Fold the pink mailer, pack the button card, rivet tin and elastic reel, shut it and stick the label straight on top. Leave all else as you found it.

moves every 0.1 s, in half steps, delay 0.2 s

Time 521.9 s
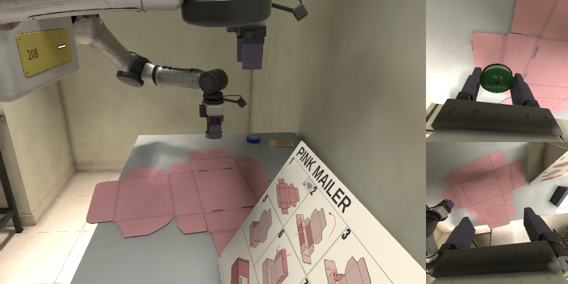C522 R520526428500600500501500400094e503490349 L503598507500600500510500401057e430549546

B497566469
B495568468
B493567469
B491566469
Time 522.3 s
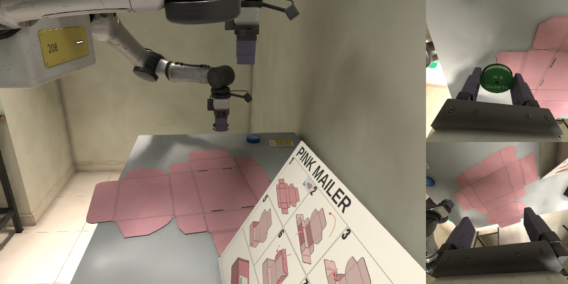C522 R520526445500600500492500400094e496490367 L510598526500600500501500400057e441549570

B491562471
B491556473
B490549476
B491541480
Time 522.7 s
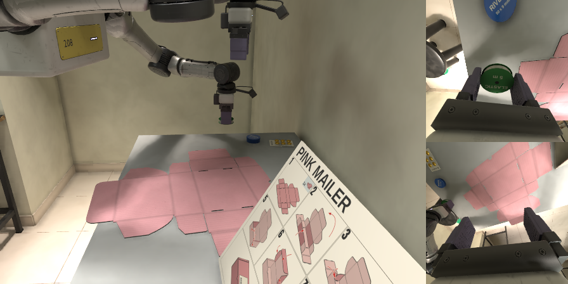C522 R518526462500600500484500401094e487490386 L515598543500600500493500400057e450549593

B493531485
B495520490
B497510495
hold
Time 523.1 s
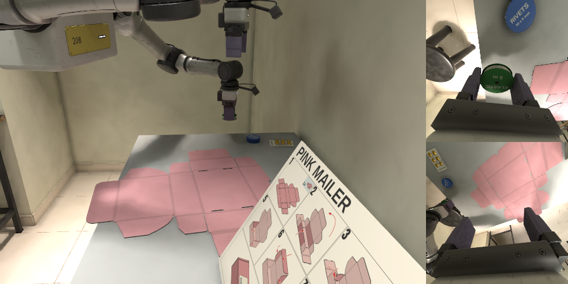C522 R517526470500600500479500402094e483490396 L518597552500600500488500401057e456549605

hold
hold
hold
hold
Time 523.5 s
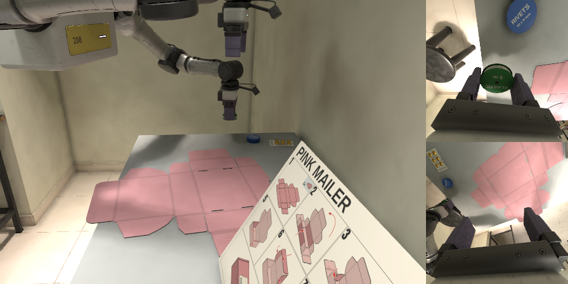C522 R517526470500600500479500402094e482490397 L518598552500600500488500401057e456549605

L516524499500508500500
L531550495500516500500
L533566494500514500500
L523570495500508500500
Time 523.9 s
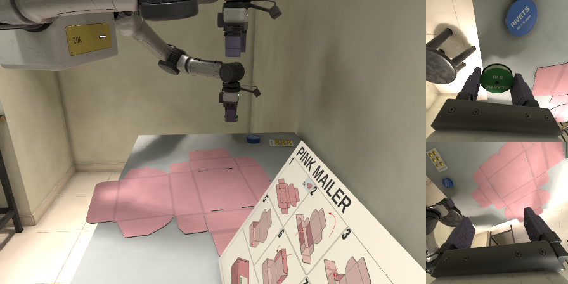C522 R517526470500600500479500402094e482490397 L521603552500600500482500402057e457551602

L511562498
L504546499
L503532500
L500522500500500500515
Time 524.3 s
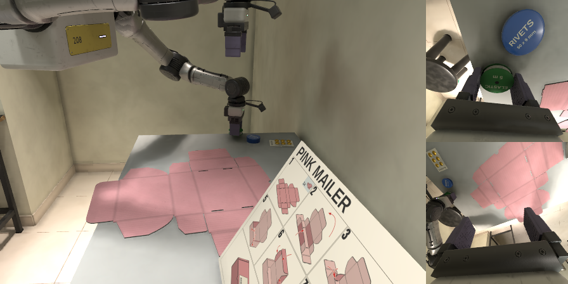C522 R517526470500600500479500402094e482490397 L524616551499600500479500402057e458556597

L500512500
hold
hold
hold
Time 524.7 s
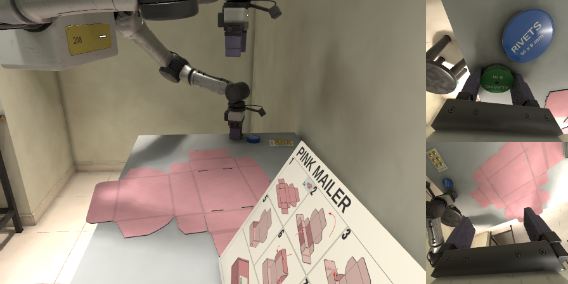C522 R517526470500600500479500402094e482490397 L524619551499600500479500402064e458557596

hold
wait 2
R488536478500504500460 L500470500
R476574457500506500460 L500442497500502500460
R467598441500508500460 L502432482500508500460
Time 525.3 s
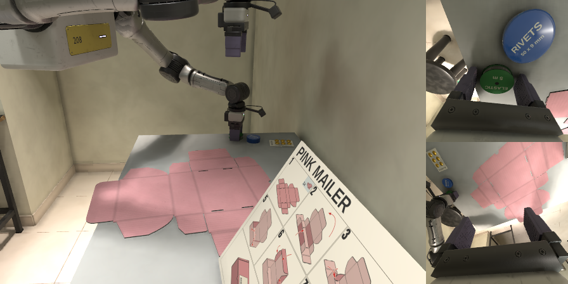C522 R517527470500600500479500402094e482491395 L524618551499600500479500402072e458556597

R465604437500510500500 L503442459500518500460
R464606432500510500460 L508458432500530500500
R463604431500510500460e458554435 L509476415500538500460
R461604429500510500460e454548436 L510486406500542500460
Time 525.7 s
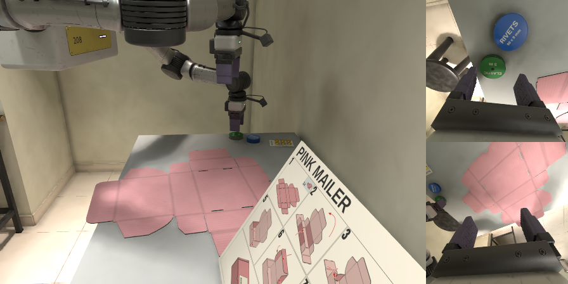C522 R510548458500600500472500404074e475505381 L525605545500600500470500405065e463554596

R460604428500510500460 L510492406500544500460
R460602428500512500460 L510496406500544500460
R459598426500512500460 L509498407500542500466
R456594421499512501467 L509504407500542500500
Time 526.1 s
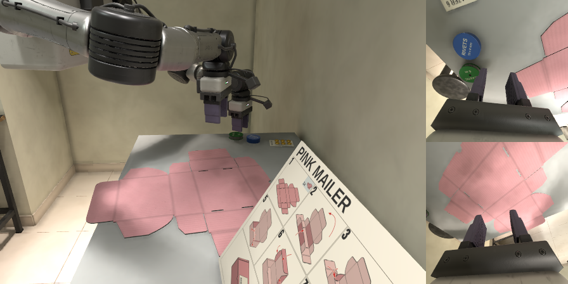C522 R501570443500600500465500406038e464515368 L527602525500600500442500419029e472557583

R453590415499512501500 L510512408500542500500
R452586413500512500500e430524445 L510520408500542500500
R453586415500512500500e431518450 L509526413500540500500
R459590424500512500500 L508538430499532499500
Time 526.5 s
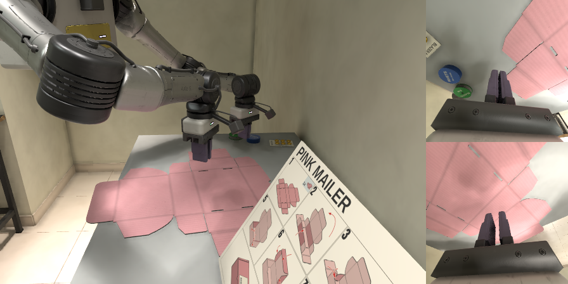C522 R492590426500600500457500410002e450523356 L529604506500600501419500441000e480558568

R467594438500510500500 L504546452499522499500
R479586465 L502546479500512500500
R492570488 L500540494
R503546500 L501532501
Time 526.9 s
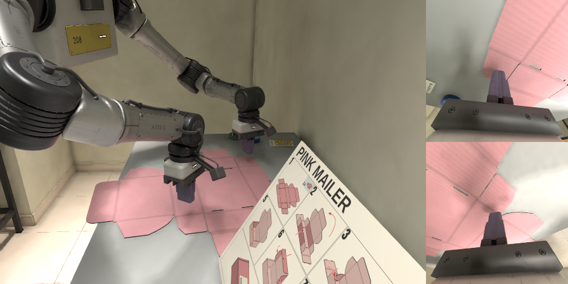C522 R483610410500600500450500414000e439530351 L530612492500600500409500459000e482560557

R503526503 L501524501
R500514500 L500518500
R500510500 L499512499
hold
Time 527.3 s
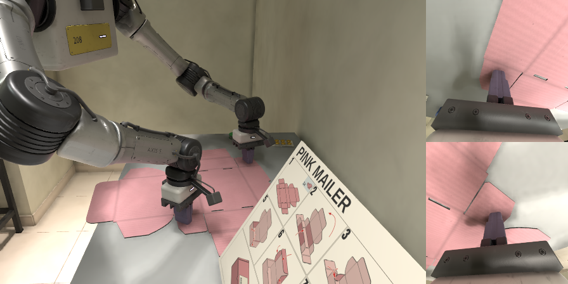C522 R483619410500600500450500414000e439533353 L530619492500600500408500460000e481561556

hold
R507506502500498500500 L494510508500496500500
R515506505500492500500 L488510519500492500500
R529508511501486499500e526498516 L479510536500486500500
R538508520500482500500 L470510550501482501500
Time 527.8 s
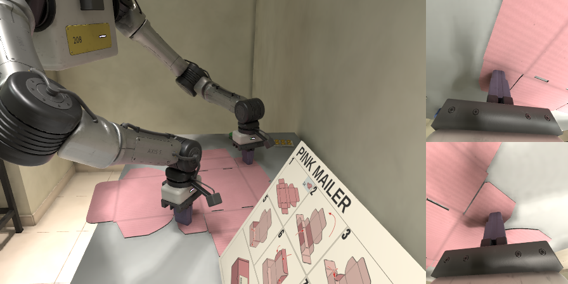C522 R484619410500600500451500413000e440533354 L530619492501600500409501459000e480562558

R549508529500476500500 L460510565500476503500
R557508534500472500500 L451508573501470501500
R562508537500468500500 L442508573501466501500
R562508537500466500500 L438508566500466500500
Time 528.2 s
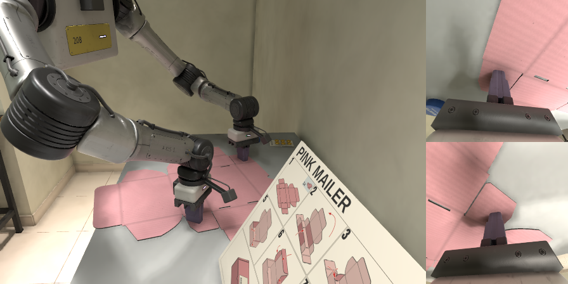C522 R493619413500600500465500406000e448533360 L524619502500600500416500446000e473563569

R564508539500464500500 L433508560500466500500
R565510543500464500500 L427508554501464501500
R563510550500464500500 L422508548501462501500
R562510552500464500500e546504569 L419508540500462500500
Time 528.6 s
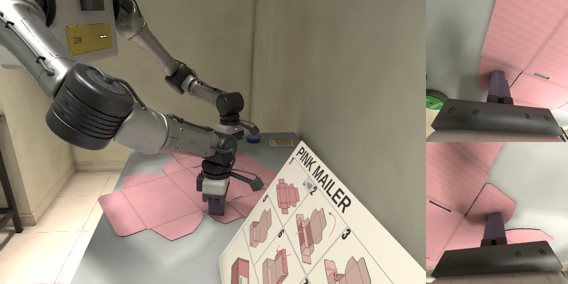C522 R507619421500600500489500401000e458534371 L512619515501600500432500427000e462565582

R559510554500462500500e546502575 L415508533499460501500
R556512557500460500500e541506579 L411508525500460503500
R550512560500460500500e536510579 L409508514501460501500e442506529
R545512562500462500500e530512582 L409508505501460501500
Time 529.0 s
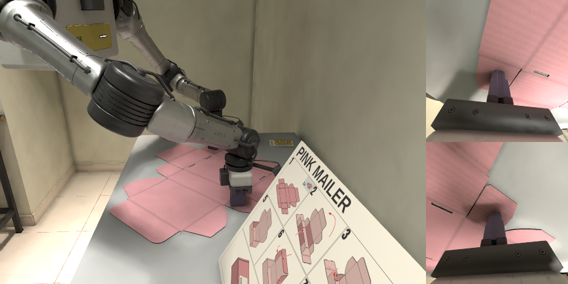C522 R521619431500600500517500401000e468534386 L497619522500600499455500410000e450565591

R539512565500462500500e527512584 L408508495501460501500
R533514565500462500500e521512584 L411508487500462500500
R528514562500464500500e516512581 L417508479499464501500
R519514556500468500500 L426508476499466501500
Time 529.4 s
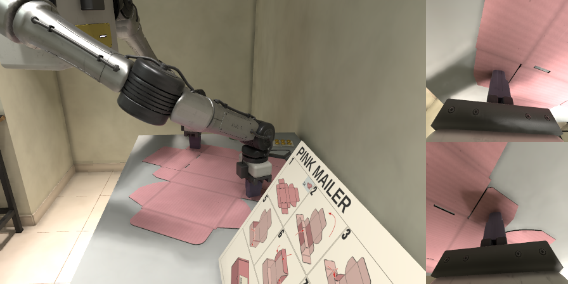C522 R531619444500600500544500410000e474535402 L480619522500600500483500402000e438568594

R513514549501474501500 L437508477501472501500
R504514540501480501500 L448508480501478501500
R499514528500486500500 L464508485500486500500
R495510518500492500500 L476504492500492500500
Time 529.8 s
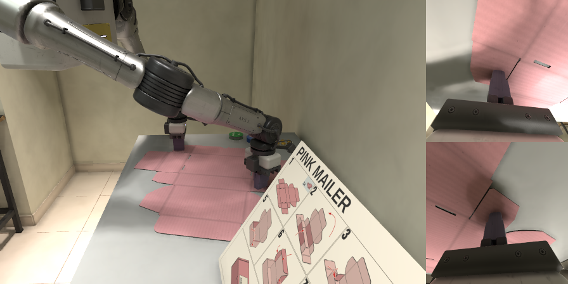C522 R537619454500600500562500422000e476536414 L467619518500600500505500400000e429572590

R493494512 L485476498
R490474507 L497446497
R487448495500506500500 L543432490500504500500
R481436485500512500500e508458435 L588440478500510500500
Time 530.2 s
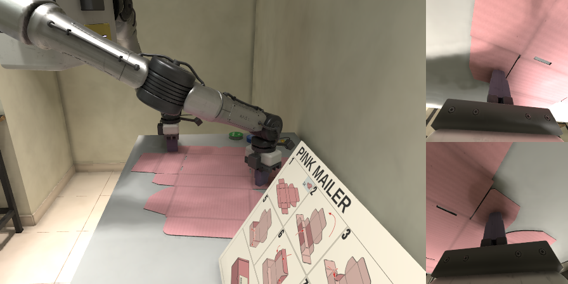C522 R536618457500600500567500425000e477535414 L463615516500600500510500400000e428573589

R458442473500522500500 L617454470500512500500
R433458469500530500500 L620466470500512500500
R415470470501536501500 L620474470500512500500e596488451
R413474474501540501500 L621478469500514500500e609470461
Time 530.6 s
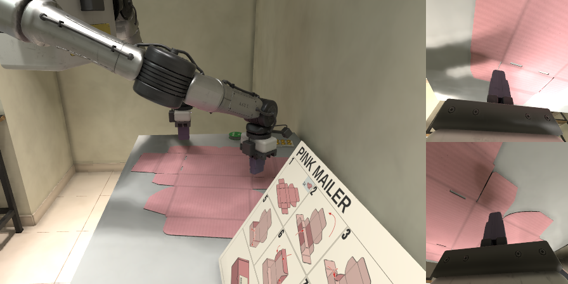C522 R529606454501600500558500418000e476527397 L482604511500600500503500400000e446574580

R416476483501542501500 L623480465500514500500e606464458
R414476493499544501500 L620480459500514500500
R409478508499546501500 L611480443499512499500
R412480520501546501500 L603484428499512499500
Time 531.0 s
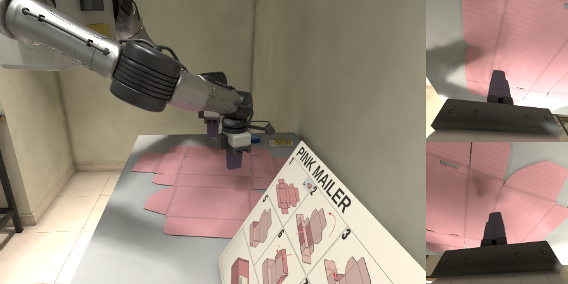C522 R512600449500600500532500405000e471525383 L507599504500600500493500400000e467567570

R416482530501546501500e490510490 L596486418500512500500
R420484537500544500500 L594488413501512499500
R431488540499540501500 L582492415500510497500
R441492539500534503500 L568496423499508499500
